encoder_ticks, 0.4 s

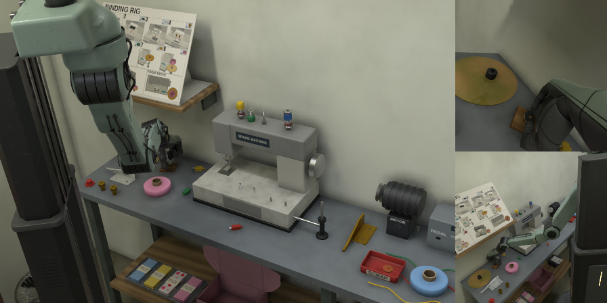R joints -85 27 53 -15 -43 24, 156 677 22, 1 4 -100, 36 93 5, 16, tips 22 32 129, 23 81 130, 8 52 89, -13 48 79. Torso joints 711. Base. Camera 288 -1256 1205, 4 86 -52, 99 -10 -9
1080,2353,2656,1878,1563,2317,16,22,32,129,23,81,130,8,52,89,-13,48,79,711,0,0,2048

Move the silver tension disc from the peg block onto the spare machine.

1080,2353,2656,1878,1563,2317,7,22,37,128,23,73,130,8,52,89,-13,49,79,711,0,0,2048
